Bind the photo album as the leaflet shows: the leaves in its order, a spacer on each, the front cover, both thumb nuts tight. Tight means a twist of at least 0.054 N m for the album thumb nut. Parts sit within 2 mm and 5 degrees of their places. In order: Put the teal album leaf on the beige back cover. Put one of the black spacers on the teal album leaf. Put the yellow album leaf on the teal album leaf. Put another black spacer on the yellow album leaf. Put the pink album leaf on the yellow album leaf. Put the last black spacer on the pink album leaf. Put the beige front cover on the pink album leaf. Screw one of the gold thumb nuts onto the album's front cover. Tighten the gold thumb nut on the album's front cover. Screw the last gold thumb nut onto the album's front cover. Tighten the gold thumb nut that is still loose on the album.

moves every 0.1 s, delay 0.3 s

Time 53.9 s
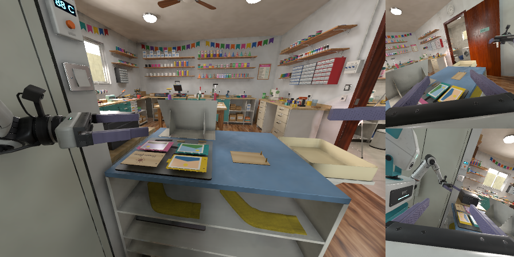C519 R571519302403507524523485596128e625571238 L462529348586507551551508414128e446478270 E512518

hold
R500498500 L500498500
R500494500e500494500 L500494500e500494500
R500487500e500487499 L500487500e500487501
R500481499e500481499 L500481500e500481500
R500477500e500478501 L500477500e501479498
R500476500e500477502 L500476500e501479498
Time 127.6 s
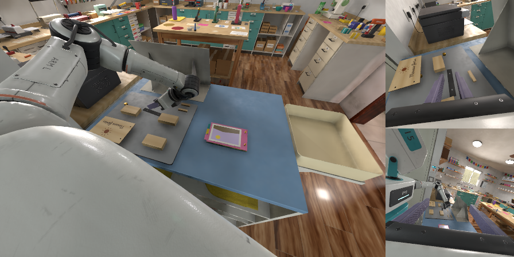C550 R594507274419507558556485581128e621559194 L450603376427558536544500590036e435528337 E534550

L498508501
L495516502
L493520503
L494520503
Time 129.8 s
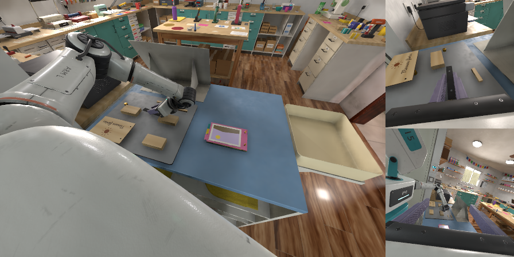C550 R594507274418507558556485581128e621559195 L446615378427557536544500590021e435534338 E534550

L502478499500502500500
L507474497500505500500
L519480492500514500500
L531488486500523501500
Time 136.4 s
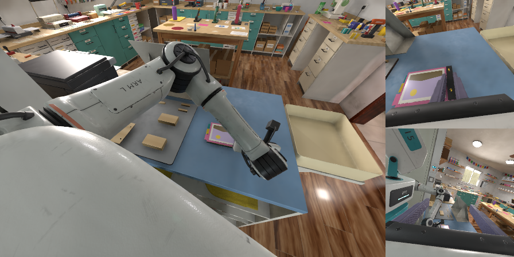C550 R594507274419507558556485581128e621559194 L558614334521561576596501472021e492535323 E534550

hold
L500496500
L500488500
L496481500499501501500
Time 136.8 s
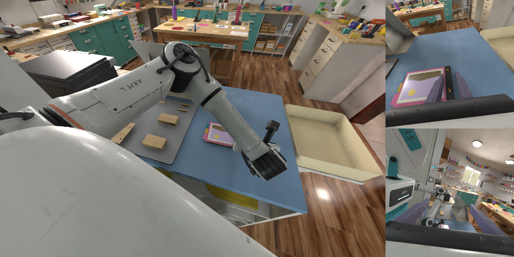C550 R594507274419507558556485581128e621559194 L558614334521561576596501472032e492535324 E534550

L489476501497504502500
L476478503493507503540e465473517
L460487504489511506540
L449493504486515507540
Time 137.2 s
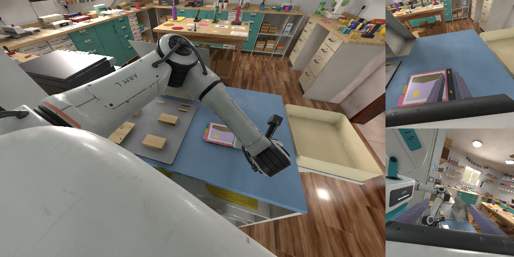C550 R594507274418507558556485581128e620559194 L557608334522563575596502471032e490532325 E534550

L446494504485516508540
L445495503486516508540e413484507
L445496503487516508540
L444496503488516509533
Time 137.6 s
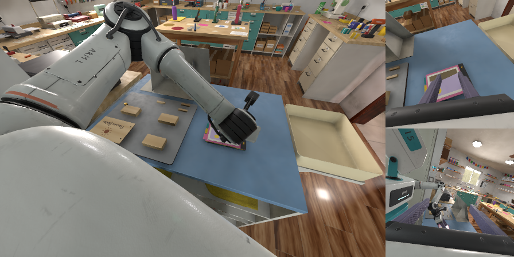C550 R594507274419507558556485581128e621559194 L536601337529578556587503450072e458520336 E534550

L444497503489516509500
L444498503490516509500
L443498503491516510500
L443499504492517510500
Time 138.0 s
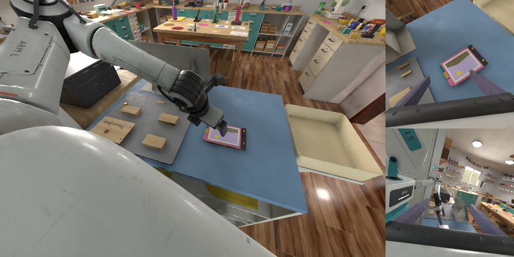C550 R594507274419507558556485581128e621559194 L512599338530589534571502430125e421518332 E534550

L443500504493517509500
L441501504495517509500
L441502504496517509500
L441502504496516508500
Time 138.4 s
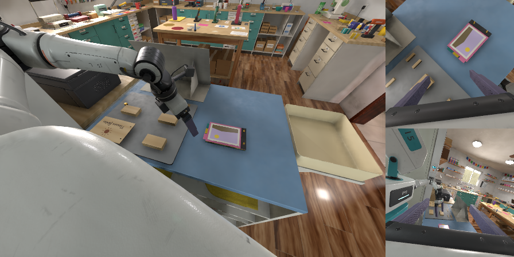C550 R594507274418507558556485581128e621559194 L487598340525596516551501414125e396527319 E534550

L441503504497516508500
L441504504498517507500
L441505504498517507500
L441505504499517506500e487522471
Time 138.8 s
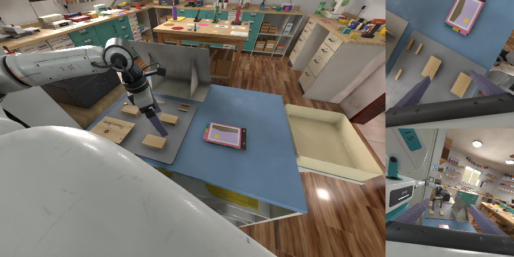C550 R594507274418507558556485581128e621559194 L465599341518598507530501405125e385536309 E534550

L441506504499517505500e489522471
L441507504499516504500e491518472
L442507503499516503500
L444507503500516502500e493502477
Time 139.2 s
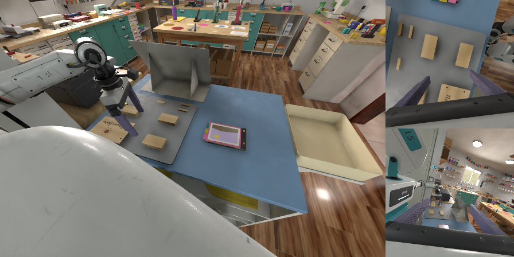C550 R594507274418507558556485581128e621559194 L437601343512599501501501400125e376549292 E534550

L448507503500515502500e494498481
L457506503500512502500e495494486
L470504502500508502500e496491491
L482502501500504502500
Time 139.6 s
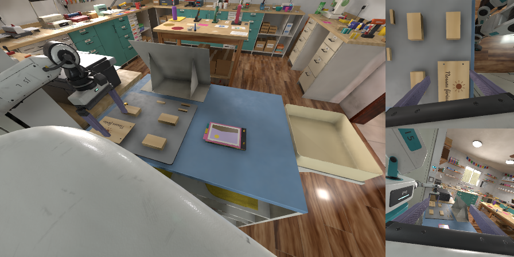C550 R594507274419507558556485581128e621559195 L414604345511599498477501403125e373552281 E534550

L492501501
hold
hold
hold
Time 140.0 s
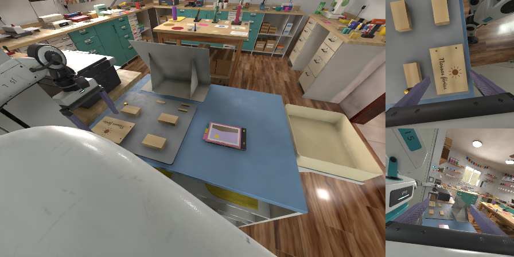C550 R594507274419507558556485581128e621559195 L406605346510600497469501405125e372550278 E534550

L504503499
L507507498
L507510498
L506512498
L505512498
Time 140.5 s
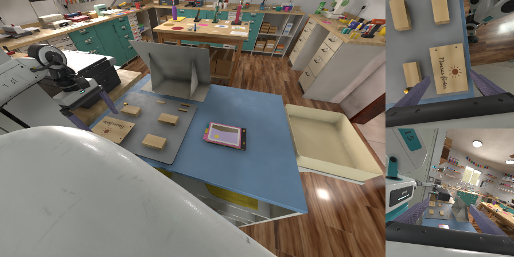C550 R594507274419507558556485581128e621559194 L407606345509600497469500405125e372550278 E534550

L504510498
L502505499
L501502500
hold
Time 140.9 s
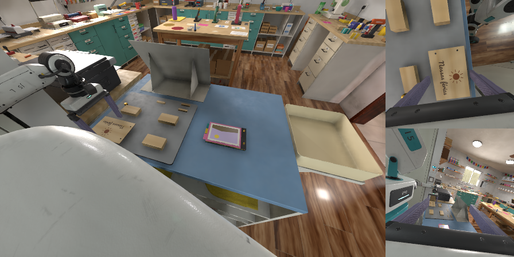C550 R594507274419507558556485581128e621559194 L409611344509600497469500405125e372549278 E534550

hold
L500500500500501500482
hold
hold
